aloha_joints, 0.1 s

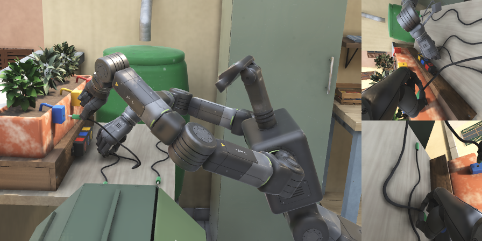R joints 123 23 -82 92 68 -71 8, 658 -15 9, 39 -26 -88, 56 83 0, 0, tips 18 35 107, 19 52 109, 6 44 74, -10 40 66, -21 39 59. L joints 137 28 -76 58 108 -79 -72, 703 143 183, 62 7 -78, 7 99 14, 0, tips 18 -37 107, 19 -52 108, 6 -45 62, -10 -44 56, -22 -42 51. Torso joints 71. Base. Camera 425 1451 600, -1 -95 -30, -100 0 4
[2.395, 0.487, -1.334, 1.014, 1.883, -1.386, -1.257, 0.00, 0.018, -0.037, 0.107, 0.019, -0.052, 0.108, 0.006, -0.045, 0.062, -0.010, -0.044, 0.056, -0.022, -0.042, 0.051, 2.144, 0.393, -1.424, 1.601, 1.180, -1.244, 0.134, 0.00, 0.018, 0.035, 0.107, 0.019, 0.052, 0.109, 0.006, 0.044, 0.074, -0.010, 0.040, 0.066, -0.021, 0.039, 0.059, 0.071, 0.000, 0.000, 0.000]

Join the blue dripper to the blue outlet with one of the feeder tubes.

[2.395, 0.486, -1.334, 1.014, 1.883, -1.385, -1.256, 0.00, 0.020, -0.054, 0.096, 0.022, -0.037, 0.097, 0.006, -0.045, 0.063, -0.010, -0.044, 0.055, -0.022, -0.042, 0.051, 2.151, 0.414, -1.408, 1.604, 1.216, -1.228, 0.035, 0.00, 0.018, 0.043, 0.103, 0.021, 0.045, 0.104, 0.006, 0.044, 0.071, -0.010, 0.041, 0.063, -0.021, 0.039, 0.057, 0.071, 0.000, 0.000, 0.000]
